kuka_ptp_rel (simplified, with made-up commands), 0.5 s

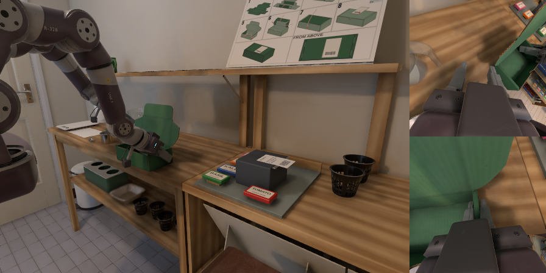R joints -14 21 58 86 22 -33 -13, 534 -117 829, 73 -3 -68, 2 -100 7, 15. L joints 17 39 23 83 -103 -48 57, 584 180 919, 46 -62 -64, -74 -66 11, 50. Torso joints 666. Base. Camera 10 -759 1134, 73 63 -27, 64 -76 -3

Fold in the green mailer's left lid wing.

R: GRIP(10.5)
L: PTP_REL {A1 -0.88, A2 0.96, A3 -0.70, A4 -0.87, A5 -0.74, A6 0.33, A7 1.61}
